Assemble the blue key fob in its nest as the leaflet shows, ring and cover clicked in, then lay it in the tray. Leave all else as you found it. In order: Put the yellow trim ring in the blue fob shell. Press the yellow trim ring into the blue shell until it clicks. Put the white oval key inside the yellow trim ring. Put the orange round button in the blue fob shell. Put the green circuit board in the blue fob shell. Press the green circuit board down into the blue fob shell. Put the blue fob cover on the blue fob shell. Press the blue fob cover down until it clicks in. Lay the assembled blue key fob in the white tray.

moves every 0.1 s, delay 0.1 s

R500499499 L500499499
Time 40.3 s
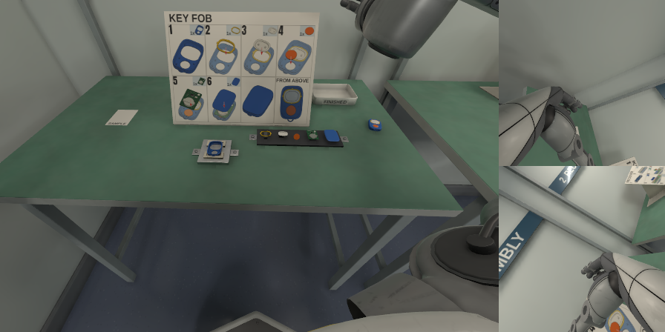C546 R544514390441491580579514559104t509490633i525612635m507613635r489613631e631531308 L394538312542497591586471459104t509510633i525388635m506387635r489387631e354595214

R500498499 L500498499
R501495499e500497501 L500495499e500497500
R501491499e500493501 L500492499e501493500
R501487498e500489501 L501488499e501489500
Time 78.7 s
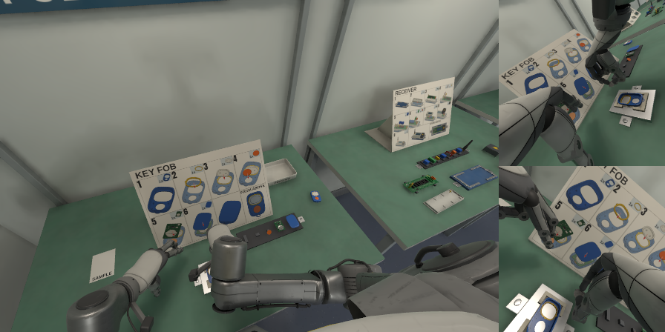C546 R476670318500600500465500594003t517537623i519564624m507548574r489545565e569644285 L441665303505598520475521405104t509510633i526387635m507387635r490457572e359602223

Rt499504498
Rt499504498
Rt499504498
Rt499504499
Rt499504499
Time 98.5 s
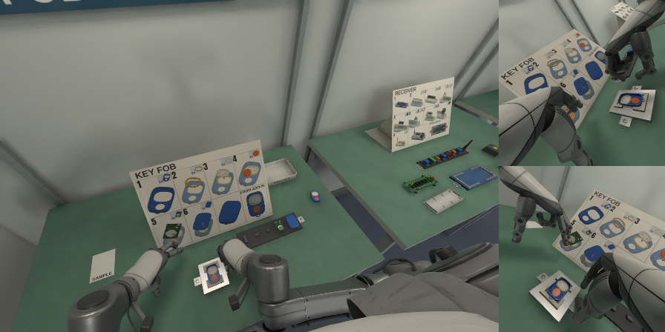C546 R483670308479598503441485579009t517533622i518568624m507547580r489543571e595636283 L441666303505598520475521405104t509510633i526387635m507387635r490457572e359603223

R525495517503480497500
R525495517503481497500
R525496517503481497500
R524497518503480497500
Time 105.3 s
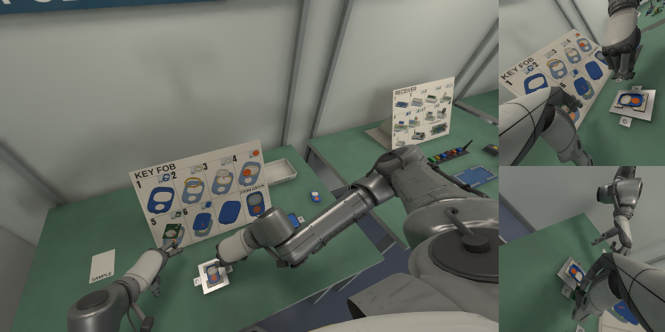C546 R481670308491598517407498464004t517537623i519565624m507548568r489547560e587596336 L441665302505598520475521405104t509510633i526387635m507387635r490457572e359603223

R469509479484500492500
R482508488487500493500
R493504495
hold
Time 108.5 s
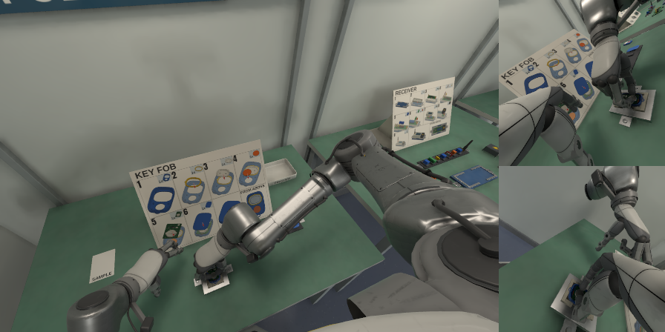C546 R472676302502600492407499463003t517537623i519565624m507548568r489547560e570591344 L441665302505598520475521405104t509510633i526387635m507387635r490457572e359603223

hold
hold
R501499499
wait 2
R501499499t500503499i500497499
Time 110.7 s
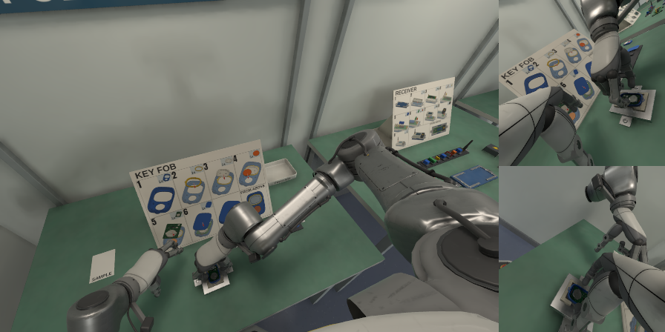C546 R474673303500600496407499463022t515524622i517578624m507547580r489543571e572590344 L441665302505598520475521405104t509510633i526387635m507387635r490457572e359603222

R542488521516501508500
R548492527515501507500
R550495529512500506500
R549496530509500504500
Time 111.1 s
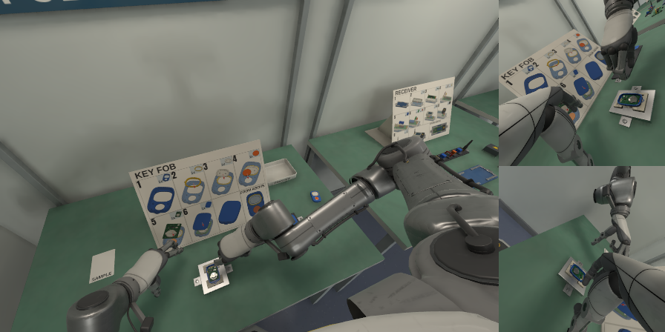C546 R490669314491598517407497464022t515524622i517578624m507547580r489543571e593589336 L441665302505598520475521405104t509510633i526387635m507387635r490457572e358602223

R549497530506500502500
R548497531503501501500
R548498532
R548499532499501499500
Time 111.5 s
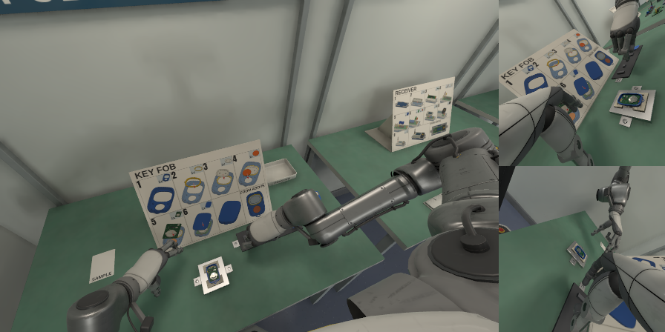C546 R510667326487596524407497464022t515524622i517578624m507547580r489543571e612578328 L441665302505598520475521405104t509510633i526387635m507387635r490457572e358602223

R548500532497500497500
R546500531493500496500
R545501532490500495500
R540503530487501493500e458449534
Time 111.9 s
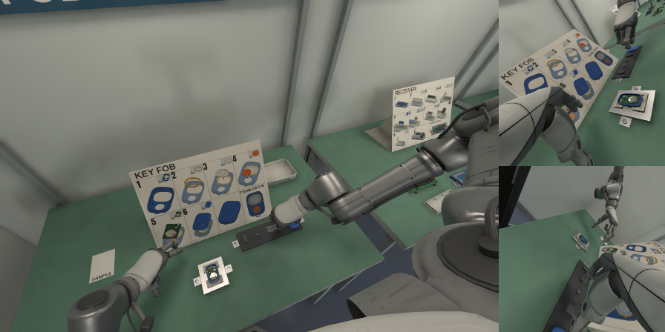C546 R529668339490598517407497464022t515524622i517578624m507547580r489543571e616559328 L440665303505598520475521405104t509510633i526387635m507387635r490457572e358603223

R531506525486501491500
R521505516488500492500
R510502507493500495500
hold
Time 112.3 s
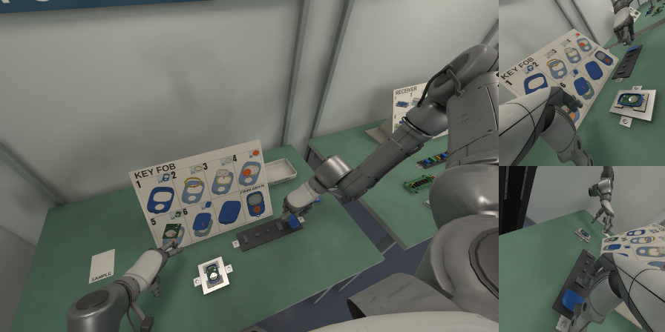C546 R541669347498600501406499465022t515524622i517578624m507547580r489543571e602543339 L441665302505598520475521405104t509510633i526387635m507387635r490457572e359602222

hold
hold
hold
R499500500
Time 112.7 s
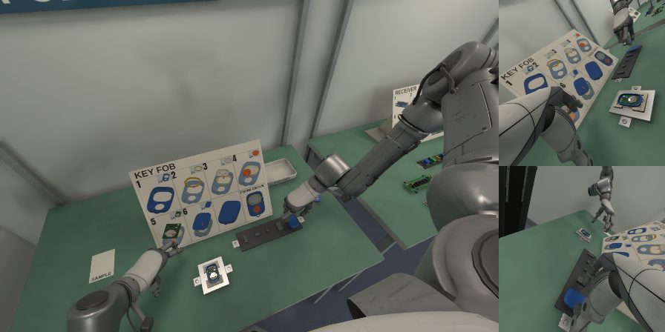C546 R541670347500600500406500466022t515524622i517578624m507547580r489543571e599542341 L441665302505598520475521405104t509510633i526387635m507387635r490457572e358602223

R498500500
hold
hold
hold
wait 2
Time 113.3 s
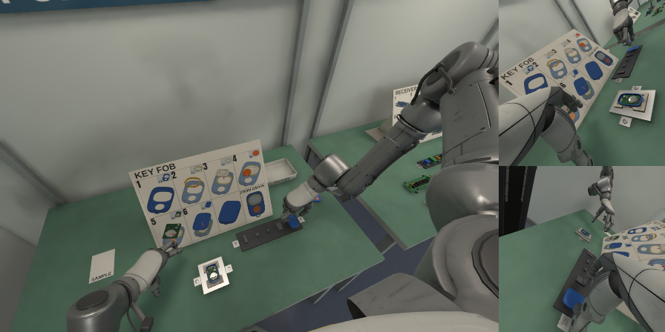C546 R541670347500600500406500465022t515524622i517578624m507547580r489543571e598542341 L441665302505598520475521405104t509510633i526387635m507387635r490457572e358602222

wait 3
L505499497497501498500
L510498494495503495500
L516498492492506492500
L520498489489508490500
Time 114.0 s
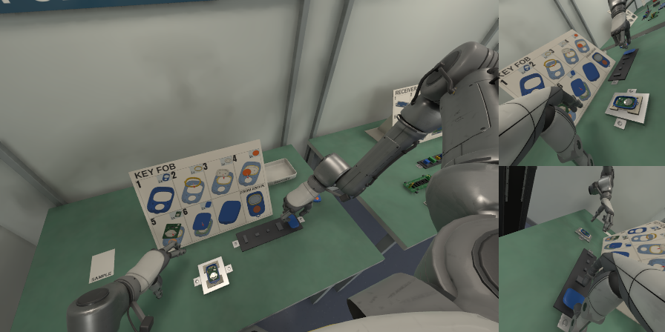C546 R541670347500600500406500465022t515524622i517578624m507547580r489543571e598542341 L445665300512598513472516405104t509510633i526387635m507387635r490457572e358601225

L523498488488509489500
L523499487488509488500
L524500487487509488500e497485524
L523500488487509488500e498484528
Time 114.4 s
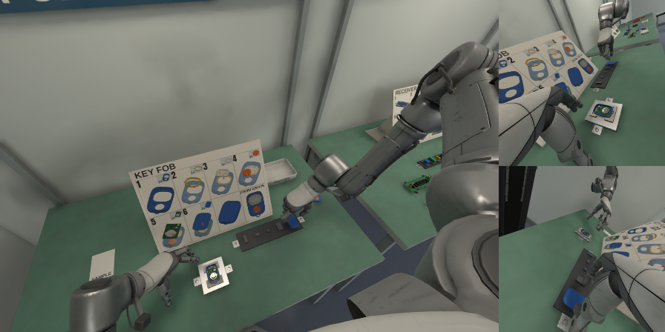C546 R541670347500600500406500465022t515524622i517578624m507547580r489543571e598542341 L453665295526597496463506407104t509510633i526387635m507387635r490457572e357598230

L523502488487509488500
L523505488488509489500
L521509489492506492500
L516513490
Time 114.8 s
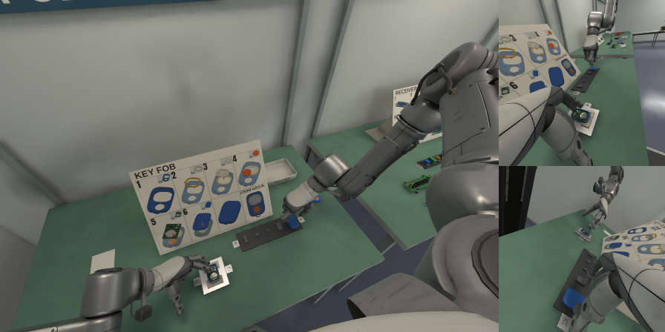C546 R541670347500600500406500465022t515524622i517578624m507547580r489543571e598543341 L464666290538589476452497412104t509510633i526387635m507387635r490457572e357593240

L509512493
L503508496500500500500
L500506499
L500505499
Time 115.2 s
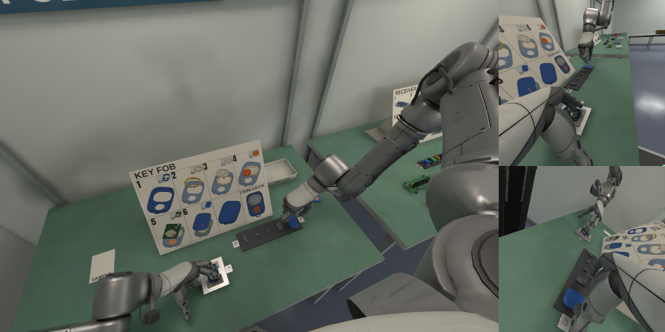C546 R541670347500600500406500465022t515524622i517578624m507547580r489543571e599543341 L467671288540588474451497413104t509510633i526387635m507387635r490457572e359598241

L500505499
L500506499
Lm499499501
L500504498m498499502
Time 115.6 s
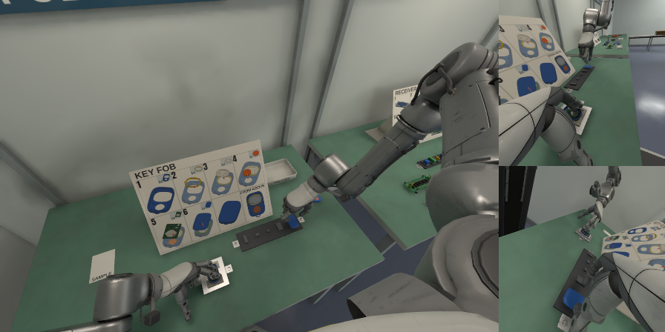C546 R541670348500600500406500465022t515524622i517578624m507547580r489543571e599543341 L467672288540588476451499413104t509510633i526387635m508388634r490457572e360599240

L500502498m497498502
L500499498
R500499499 L500496499
L499492500m497498501
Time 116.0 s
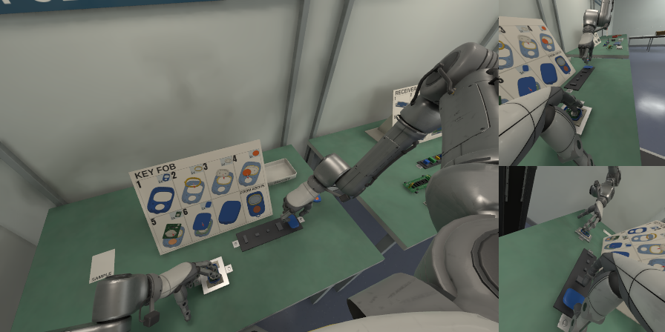C546 R541670347500600500406500465022t515524622i517578624m507547580r489543571e598543341 L467671288540588476452498413104t509510633i526387635m507387636r490457572e360599240

L495488502502498504500m498499500
L488485504506495507500m501501499
L480488508510492510500
L473492511512491511500
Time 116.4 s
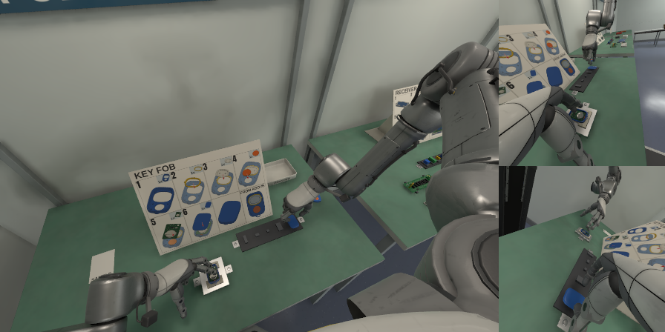C546 R541670347500600500406500465022t515524622i517578624m507547580r489543571e598542341 L463667289535592482456499410104t509510633i526387635m506387636r490457572e358597238

L470495513513491512500e498503479
L469497514514491513500e499504480
L470499515514490513500e501508481
L472500514514490512500e503510482
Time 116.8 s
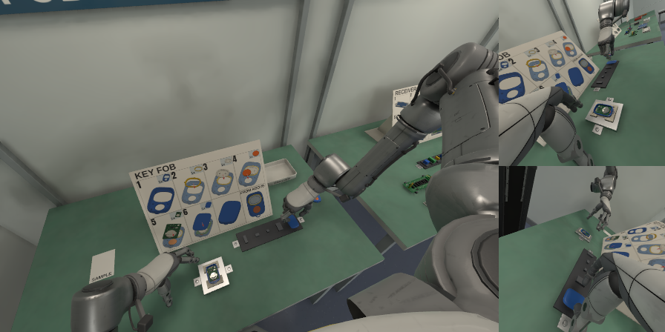C546 R541670347500600500406500465022t515524622i517578624m507547580r489543571e599543341 L451665297520598503467510406104t509510633i526387635m506387635r490457572e357599229

L476500511512492510500e504509485
L481500508509494508500
L489501504505496505500
hold
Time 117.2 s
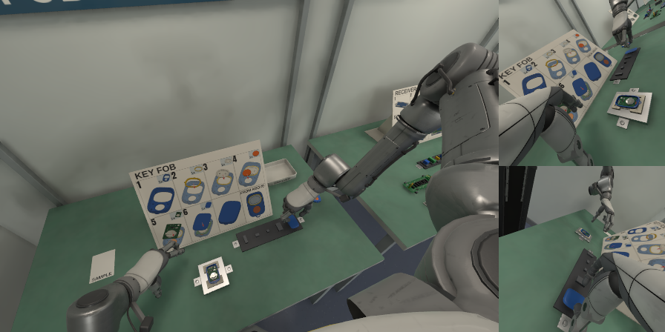C546 R541670347500600500406500465022t515524622i517578624m507547580r489543571e599543341 L441665302506598519475520405104t509510633i526387635m506387635r490457572e358602223

hold
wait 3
L500500498
hold
hold
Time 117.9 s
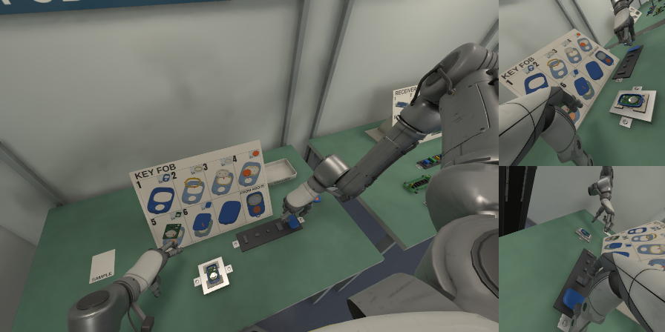C546 R541670347500600500406500465022t515524622i517578624m507547580r489543571e598543341 L441666302505598520476521405104t509510633i526387635m506387635r490457572e359603222

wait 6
R499504500
R498510501501499500500e500512501
R498515501e500519501 L500499499
R499516500e501521500
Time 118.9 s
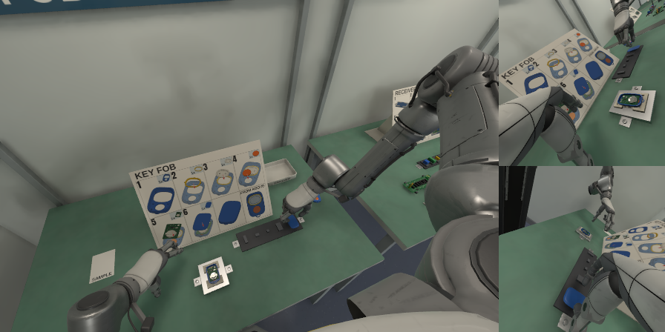C546 R541672348500600500406500465022t515524622i517578624m507547580r489543571e598545342 L441666302505598520476521405104t509510633i526387635m506387635r490457572e359603222

R500513500e501517500
R500508499500500500500e501512499
Re499506501
hold
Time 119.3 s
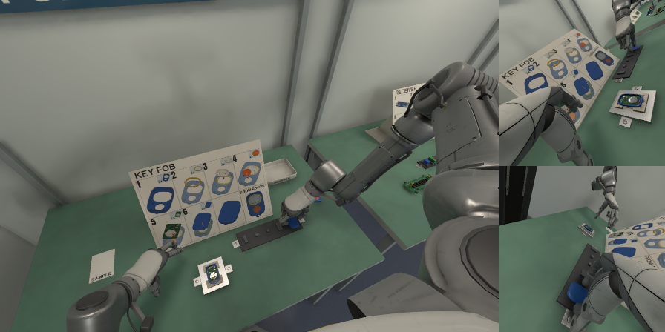C546 R540678348500600500406500465022t515524622i517578624m507547580r489543571e599551341 L441665302505598520476521405104t509510633i526387635m506387635r490457572e358603222

R500500499
hold
Rt500502500i500498500
Rt501505500i501494500
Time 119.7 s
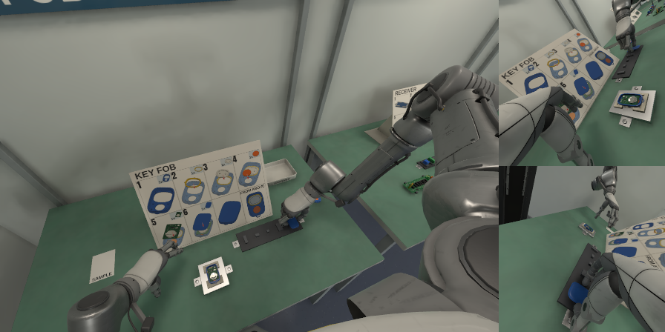C546 R540679348500600500406500465022t515524622i517578624m507547580r489543571e599552341 L441666302505598520476521405104t509510633i526387635m506387635r490457572e359603222

Rt501505500
Rt501505500i501494500
R500499499t500502499i500498499
Rt500504499i500496498m500500498r500500498
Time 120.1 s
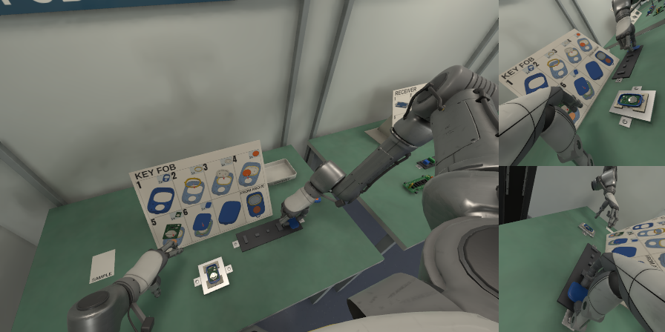C546 R540678348500600500406500465016t516528622i518573624m507547580r489543571e599552341 L441666302505598520476521405104t509510633i526387635m506387635r490457572e359603222

R500499499t500504499i500496498m500500496r500500497
R500496499t500505499i500495499r500500497
R499492498501500500500t500505499i501496499m500500497r500500497e506499498
R491488492507500503500t500505499i501496499m500500497r500500497e522504486
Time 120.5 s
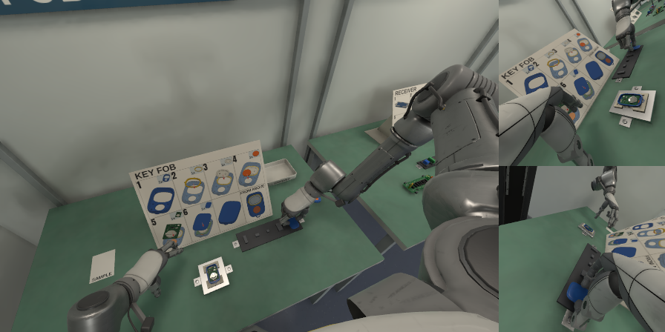C546 R540678348500600500406500465014t516529622i518571623m507547576r489543568e599551341 L441666302505598520476521405104t509510633i526387635m506387635r490457572e359603222

R481485485513500506500t500505499m500500497r500500497
R470485477516500508500t500505499i500495499m500500497r500501497
R461487472515500507500
R456490471513500506500
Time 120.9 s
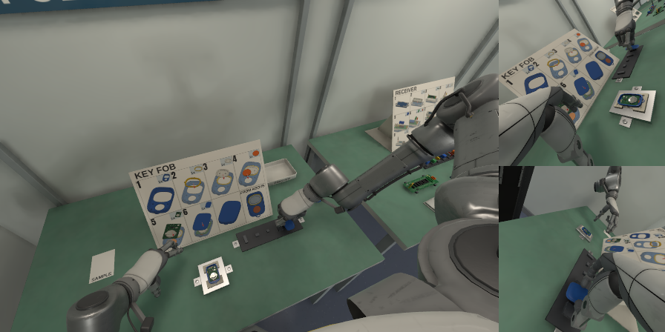C546 R533673344494599514406499465013t516529622i518571623m507547573r489544565e611555333 L441665302505598520476521405104t509510633i526387635m506387635r490457572e358603222

R454492472510500505500
R453494472
R452495471
R451496472498500500500
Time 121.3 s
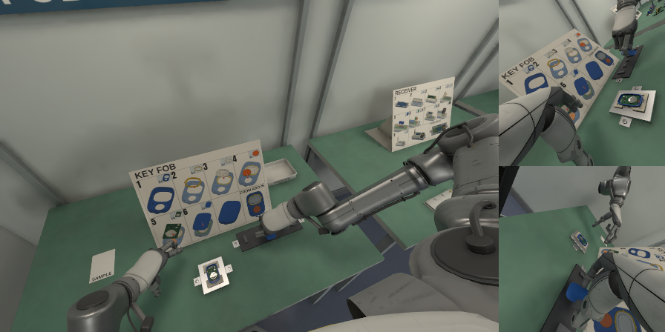C546 R515669333489595527406499465013t516529622i518571624m507547572r489544564e614571328 L441665302505598520476521405104t509510633i526387635m506387635r490457572e358603222

R452497472494500498500
R453498474490500496500
R455501475487499495500
R463504480485499493500
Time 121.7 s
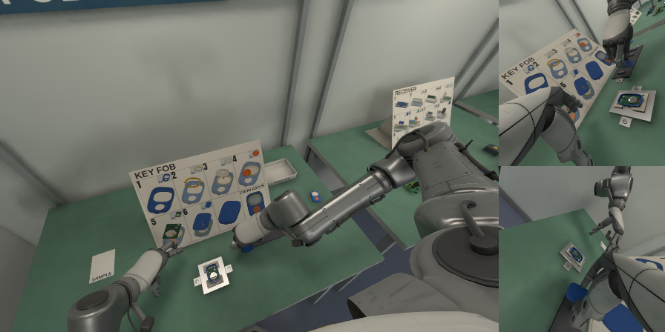C546 R495669322491598520406499465013t516529622i518571624m507547572r489544564e598580337 L441665302505598520476521405104t509510633i526387635m506387635r490457572e359603222

R474506486484500493500
R487503494489501495500
R496500498
R501499499
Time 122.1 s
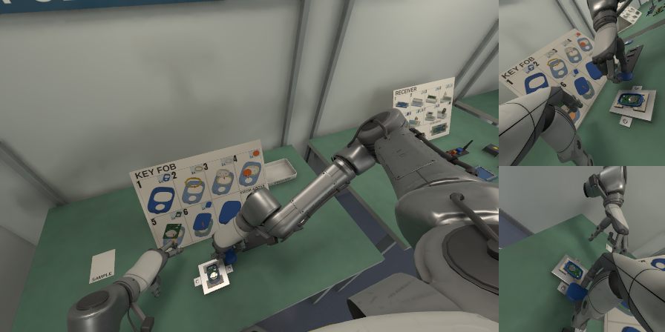C546 R484671316500600501406500465013t516529622i518571624m507547572r489544564e580577346 L441665302505598520476521405104t509510633i526387635m506387635r490457572e359603222

L501499499
hold
hold
hold
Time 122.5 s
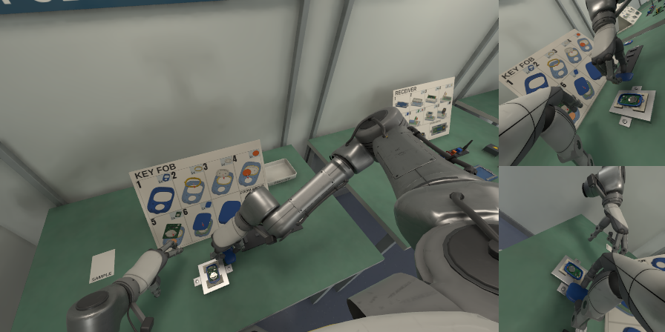C546 R484671316500600500406500465013t516529622i518571624m507547572r489544564e579577346 L441665302505598520476521405104t509510633i526387635m506387635r490457572e359603222

R501499500
hold
hold
hold
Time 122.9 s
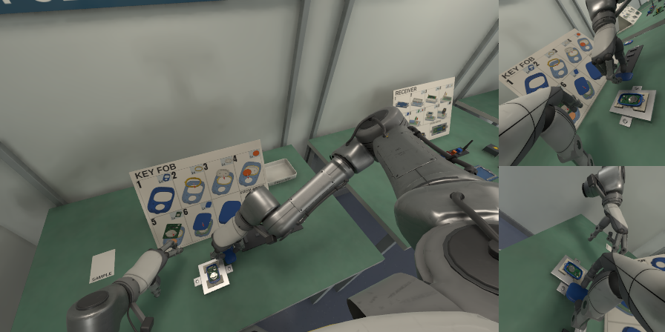C546 R484671316500600500406500465013t516529622i518571624m507547572r489544564e579576346 L441665302505598520476521405104t509510633i526387635m506387635r490457572e359603222

R501499499
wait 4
R495500493499500500500
R488500487497500500500
R478501478494501499500
R472503473492502498500
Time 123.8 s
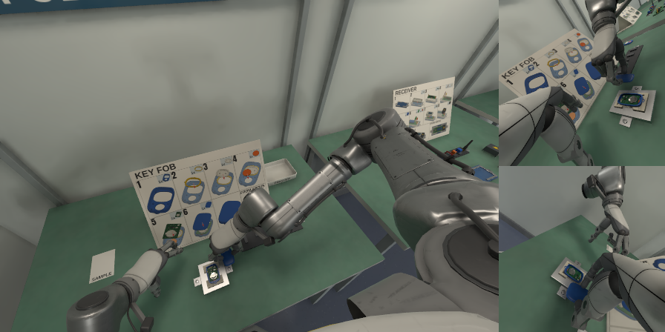C546 R482671314500600498406499465013t516529622i518571624m507547572r489544564e577578347 L441665302505598520476521405104t509510633i526387635m506387635r490457572e359603222

R476508476493502498500
R484511483496501500500
R493510491498500500500
R499506496
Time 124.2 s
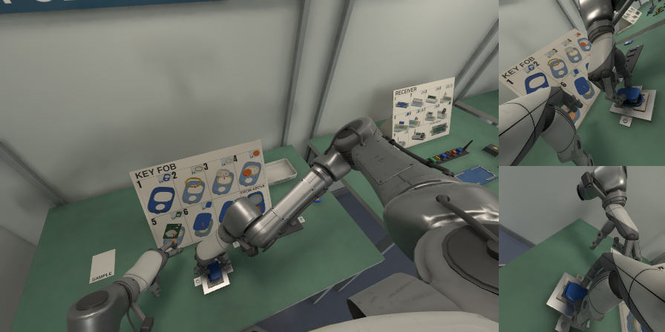C546 R472674305502599489406499467013t516529622i518571624m507547572r489544564e568585347 L441665302505598520476521405104t509510633i526387635m506387635r490457572e359603222

R501502500
Rt500505499m500501499r500501499
hold
hold
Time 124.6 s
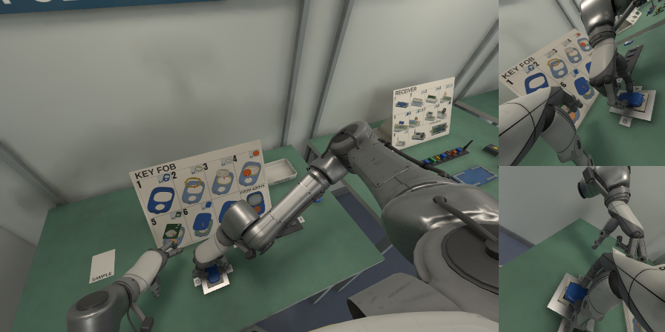C546 R472676304502599488406498467014t516529622i518571624m507547572r489545563e566586346 L441665302505598520476521405104t509510633i526387635m506387635r490457572e359603222

Rt500502499i501498499
R501500499t500500499i500500501m500499501r500499501
Rt500499500i500501500
hold
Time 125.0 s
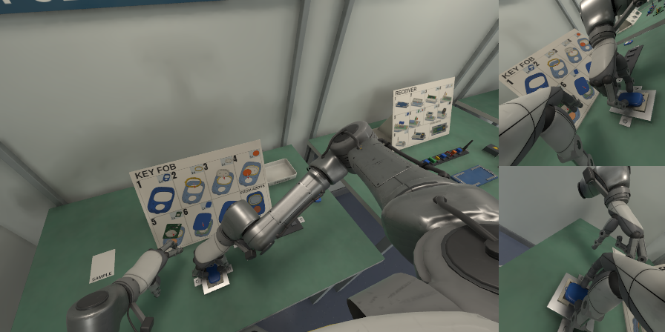C546 R472676304502599488406498467014t516529622i518571624m507548571r489545563e567586346 L441665302505598520476521405104t509510633i526387635m506387635r490457572e359603222

Rt500498500i500502499
hold
Rt499497500i499503500
Rt500499500m500500504r500500503
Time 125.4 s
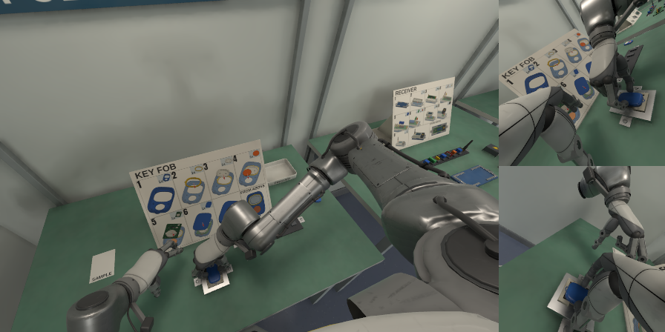C546 R472676304502599488406498467017t516527622i518573623m507547572r489544564e567586346 L441665302505598520476521405104t509510633i526387635m506387635r490457572e359603222

R501497499502500501500m500500506r500499505
R501494498506499502500i500501500m500500506r500499506
R502493497508498502500m500500504
R502495497508498502500r500500503
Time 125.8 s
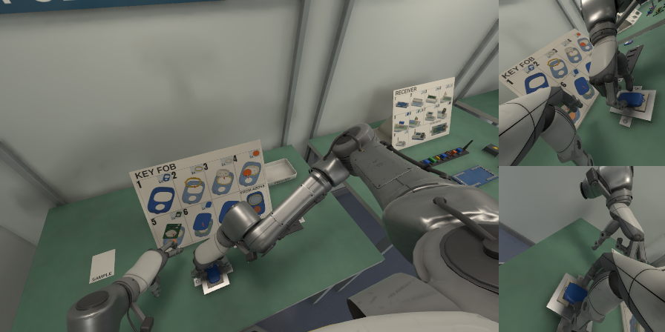C546 R472675304501600493406499466019t516526622i517575624m507547578r489543569e568587346 L441665302505598520476521405104t509510633i526387635m506387635r490457572e359603222

R502497498506499502500
Rm500500501
R501499499501500500500
hold
